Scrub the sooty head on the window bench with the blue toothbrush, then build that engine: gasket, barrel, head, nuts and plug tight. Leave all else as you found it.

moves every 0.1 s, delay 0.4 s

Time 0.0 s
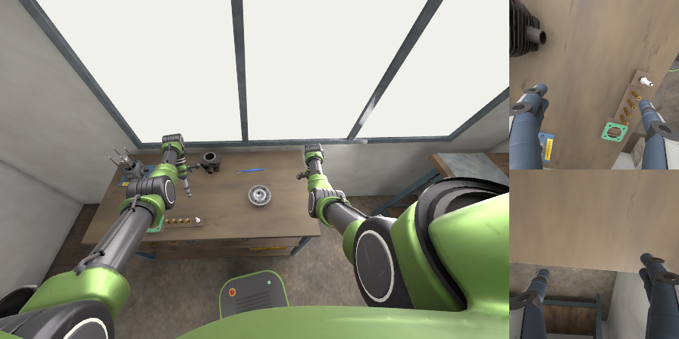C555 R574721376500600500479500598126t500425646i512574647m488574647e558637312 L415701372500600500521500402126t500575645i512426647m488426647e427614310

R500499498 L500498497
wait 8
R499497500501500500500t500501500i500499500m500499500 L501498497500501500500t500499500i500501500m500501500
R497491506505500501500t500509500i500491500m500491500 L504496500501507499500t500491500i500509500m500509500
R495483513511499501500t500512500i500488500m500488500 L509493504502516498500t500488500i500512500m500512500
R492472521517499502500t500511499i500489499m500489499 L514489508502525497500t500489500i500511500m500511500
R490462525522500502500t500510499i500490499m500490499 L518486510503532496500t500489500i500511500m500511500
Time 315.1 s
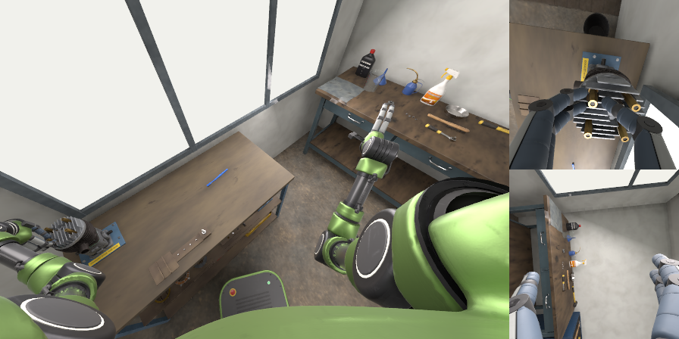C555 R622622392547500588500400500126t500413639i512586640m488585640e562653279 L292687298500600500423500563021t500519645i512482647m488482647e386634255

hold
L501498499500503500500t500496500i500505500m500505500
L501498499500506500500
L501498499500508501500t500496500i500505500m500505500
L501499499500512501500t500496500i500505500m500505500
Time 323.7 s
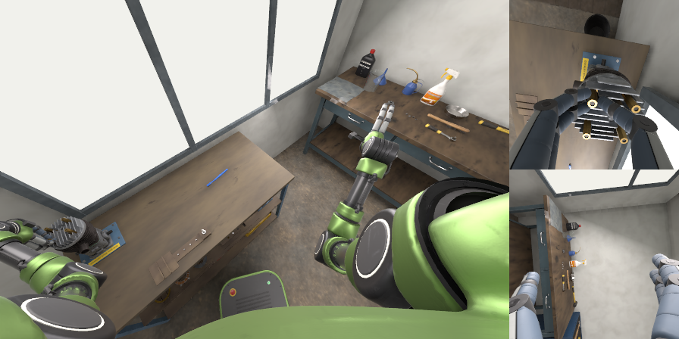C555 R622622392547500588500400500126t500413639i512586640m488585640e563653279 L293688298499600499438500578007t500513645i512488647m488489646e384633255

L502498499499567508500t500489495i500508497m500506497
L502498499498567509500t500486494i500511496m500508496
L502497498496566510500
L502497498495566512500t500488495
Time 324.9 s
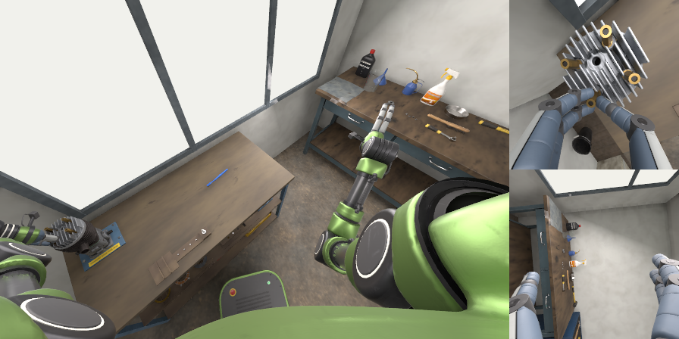C555 R622622392547500588500400500126t500413639i512586640m488585640e563653279 L294688298479597510596523485000t500510644i512491647m488494646e367609264

L498496500485567499500
L498496501486567498500
L499496501487567498500
L499496501489567498500
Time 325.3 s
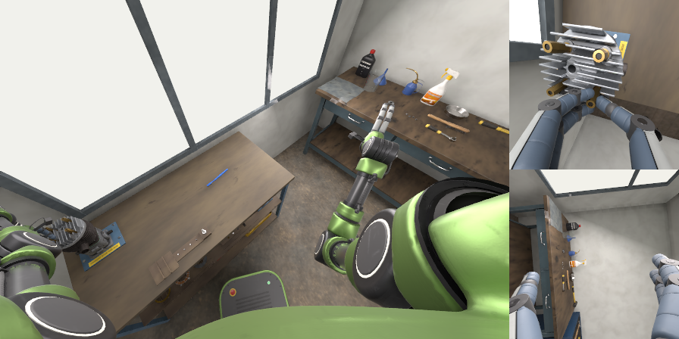C555 R622622392547500588500400500126t500413639i512586640m488585640e563653279 L294688297482598511555519419000t500510644i512492646m488494646e370610270

L499496501491568498500
L500496501493568497500
L500496501495568498500
L500496501497568498500
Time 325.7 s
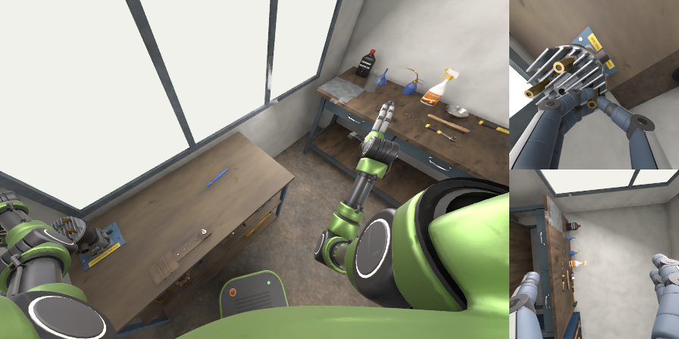C555 R622622392547500588500400500126t500413639i512586640m488585640e563653279 L293688297493600506479504402000t500511645i512492646m488495646e377618270

L501496501499568498500i500507497
L500496500500564498500
L500495500500545500500
hold
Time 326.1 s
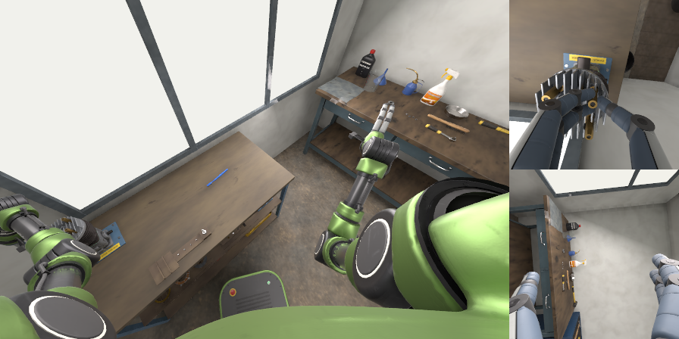C555 R622622392547500588500400500126t500413639i512586640m488585640e563653279 L293688298501600501414501449000t500511645i512493645m488495645e385629264

hold
hold
hold
L501496499501496501500t500491496i500506497m500504498
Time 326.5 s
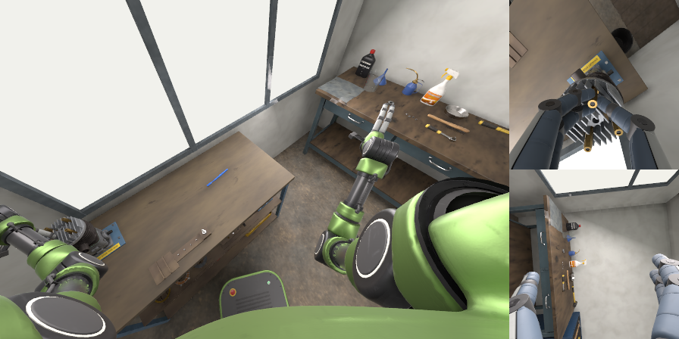C555 R622622392547500588500400500126t500413639i512586640m488585640e563653279 L293688298504600498401505513000t500511645i512492646m488495645e387632260

L501496499500489501500t500497499i500502499m500501499
L501495499500474502500t500501500i500499500m500499500
L502495498500459504500t500502500i500498500m500498500
L502496498501446505500t500503500i500496500m500497500
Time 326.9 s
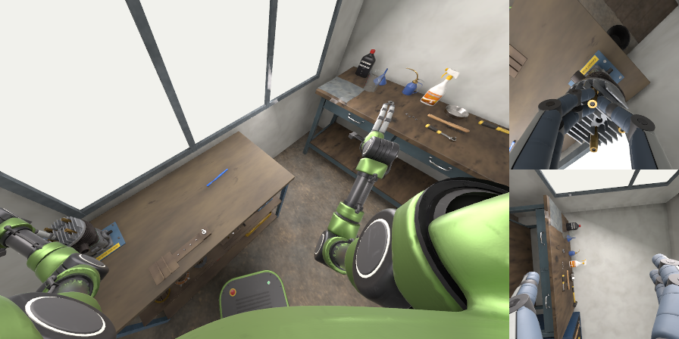C555 R622622392547500588500400500126t500413639i512586640m488585640e563653279 L293688298504600498401504515000t500511645i512492646m488495645e387632260

L502498498502438505500t500503500i500495500m500497500
L501498498503435505500t500506499i500492500m500490500
L501498498504433505500t500506499m500489500
L501498498505433505500t500503500i500496501m500493501
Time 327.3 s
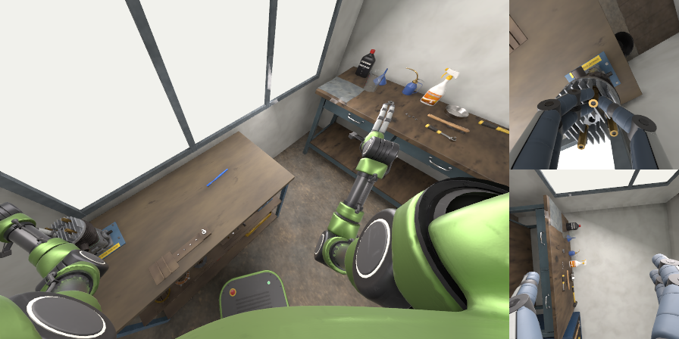C555 R622622392547500588500400500126t500413639i512586640m488585640e563653279 L293687298502600500404502473007t500515646i512490646m488492646e386631263

L502497498507433505500t500500501i500498501
L503497498509434505500
L503496498511434505500t500499500
L503496498512434503500
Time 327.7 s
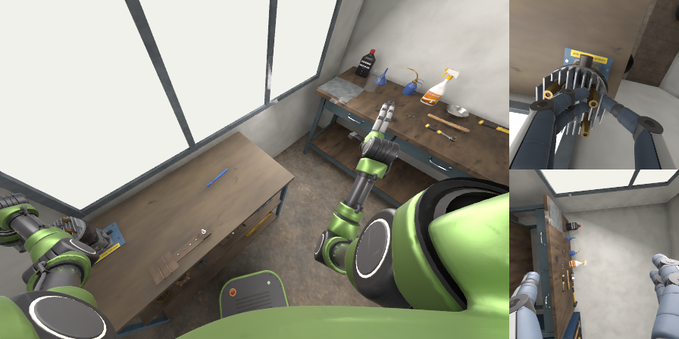C555 R622622392547500588500400500126t500413639i512586640m488585640e563653279 L293687298494600504461502408021t500521645i512483646m488482646e379622269

L503496498514434502500
L503497498515434500500
L503498498515435498500
L502498499514435496500
